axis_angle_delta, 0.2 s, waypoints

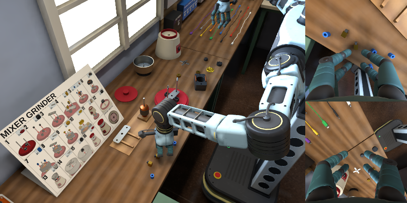R 430 -354 201, 0 0 -100, -83 56 0, 36, tips 19 -26 131, 19 26 131, -19 26 131, -19 -26 131. L 359 472 56, 0 0 -100, 60 -80 1, 21, tips 18 19 131, 19 -19 131, -19 -19 131, -19 18 131. Base. Camera 148 926 815, 35 -62 -70, -87 -49 0

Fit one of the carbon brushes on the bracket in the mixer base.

right position: 0.0 0.0 0.0; gripper: 3.6; thumb: 0.0 0.0 0.0; index: 0.0 0.0 0.0; middle: 0.0 0.0 0.0; ring: 0.0 0.0 0.0
left position: -0.1 0.3 0.0; rotation: 0.49 -0.50 -0.71 0.3; gripper: 2.1; thumb: 0.0 0.0 0.1; index: 0.0 0.0 0.0; middle: 0.0 -0.1 0.0; ring: 0.0 0.1 0.0
base: 0.0 0.0 0.0
